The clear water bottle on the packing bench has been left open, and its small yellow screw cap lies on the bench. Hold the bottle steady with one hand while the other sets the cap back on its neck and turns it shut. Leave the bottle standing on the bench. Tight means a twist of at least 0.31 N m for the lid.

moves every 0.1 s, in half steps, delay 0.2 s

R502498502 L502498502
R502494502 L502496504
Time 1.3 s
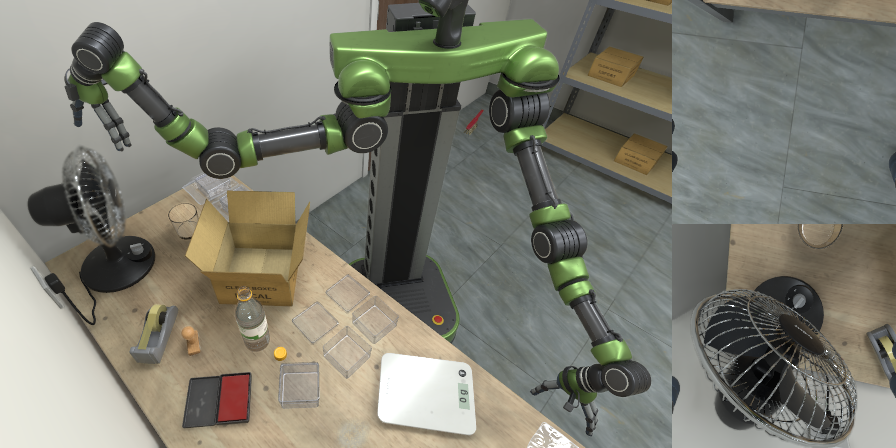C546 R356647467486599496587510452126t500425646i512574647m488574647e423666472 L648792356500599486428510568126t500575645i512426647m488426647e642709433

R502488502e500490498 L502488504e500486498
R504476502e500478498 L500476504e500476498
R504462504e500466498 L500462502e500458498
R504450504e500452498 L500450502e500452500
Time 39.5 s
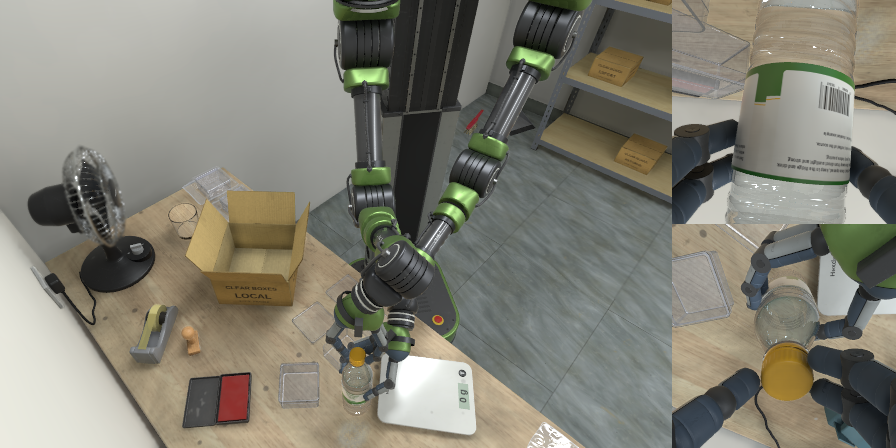C546 R507695349499598483600500494032t500475645i512524646m488525647e520678436 L508725348431547445562500422057t500541645i512467647m488468647e585673459

R500496502498394500500
R498496502498380500500i500501500
R498496502498376500500t500499500
R498496500498376502500
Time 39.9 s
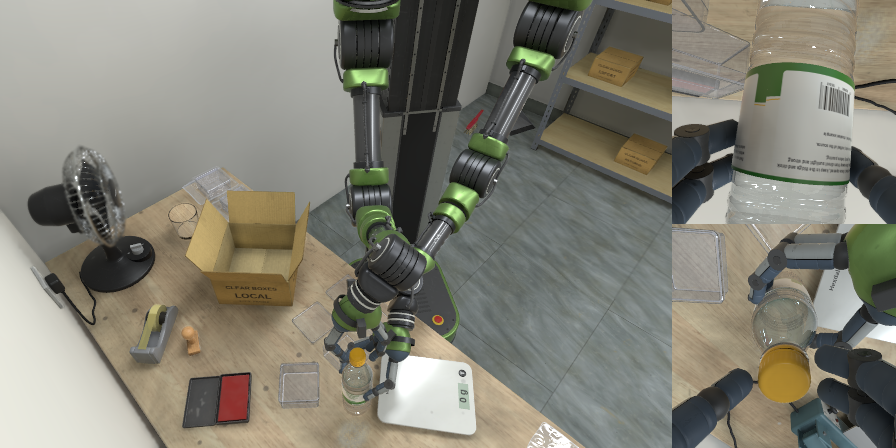C546 R507695349507599484594499535039t500472645i512527646m488528647e517682441 L508725348431547445562500422057t500541645i512467647m488468647e585673459

R500498500498376502500
R500496498496382500500
R500496500496414500500
hold
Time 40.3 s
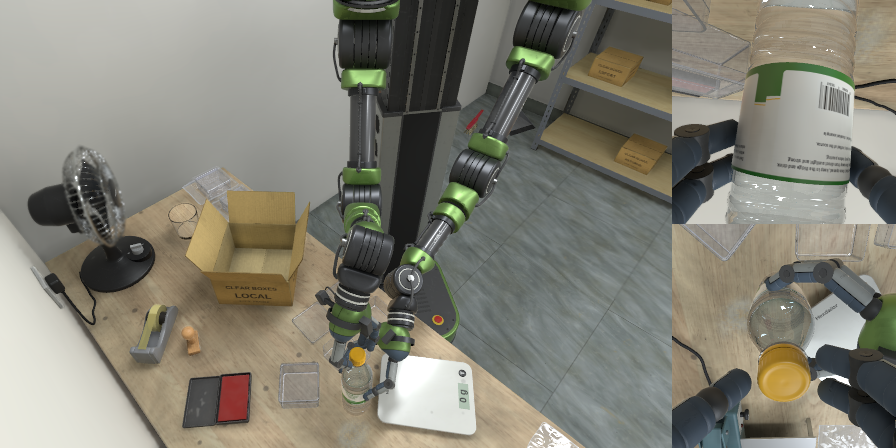C546 R507695348515599492550499586040t500471645i512528646m488528647e511683443 L508725348431547445562500422057t500541645i512467647m488468647e585673459

hold
hold
hold
R504498502500500500500
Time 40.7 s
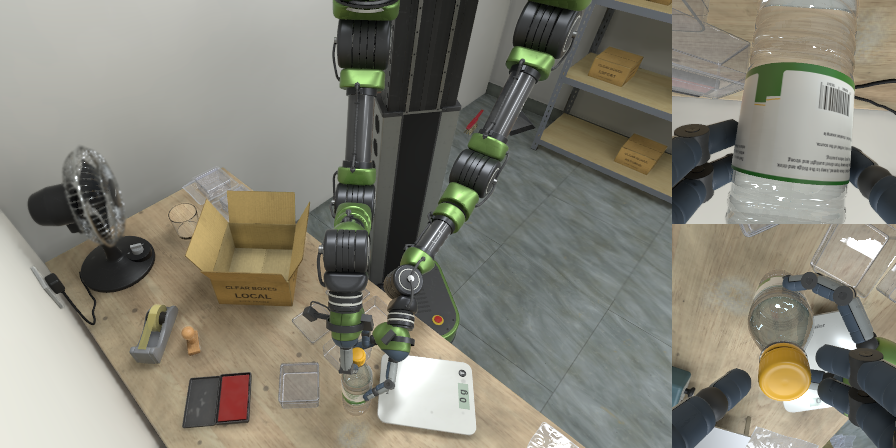C546 R507695348517598496523500597040t500471645i512528646m488528647e510683443 L508725348431547445562500422057t500541645i512467647m488468647e585673459

Rt500504500i500496500m500495500
R502498500500502500500
R502498500500504500500t500504501i500496501m500495500
Rt500504501i500496501m500495500
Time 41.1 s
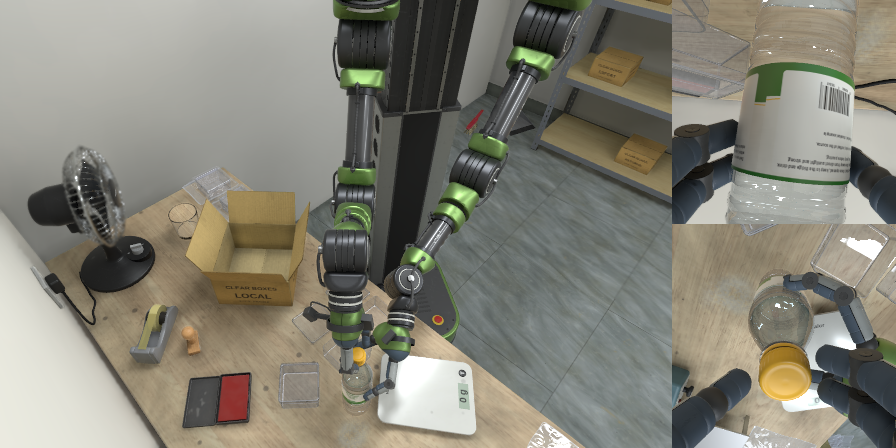C546 R507695348517598496523500597036t500473645i512526646m488526647e510683443 L508725348431547445562500422057t500541645i512467647m488468647e585673459

R502496504500520500500t500504500i500495500m500495500
R501496506500550500500t500506500i500494500m500495500
R501496506500576500500t500502499i500498499m500499499
R501498506500592500500t500512496i500491497m500491497
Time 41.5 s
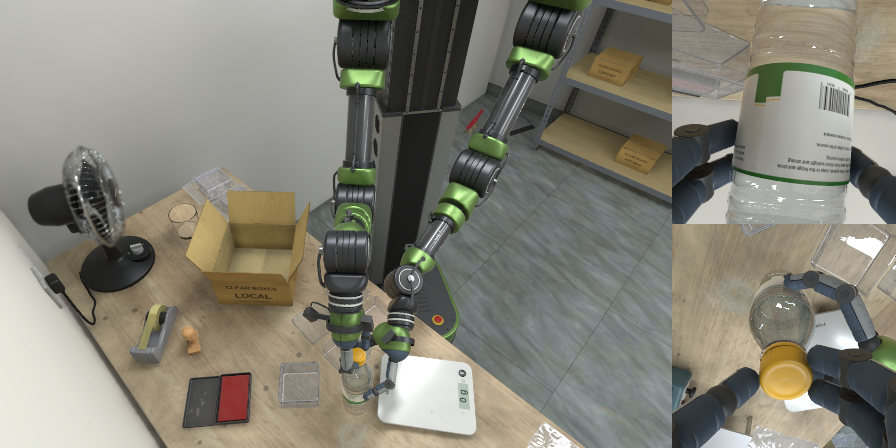C546 R507695348517598495529500596028t500477646i512522647m488521647e510683443 L508725348431547445562500422057t500541645i512467647m488468647e585673459

R501498506500598502500t500523490i500483493m500483493
R501498506500600502500t500529485i500477490m500477490
R502496504500592502500m500477491
R502496504500578502500t500527487i500477491
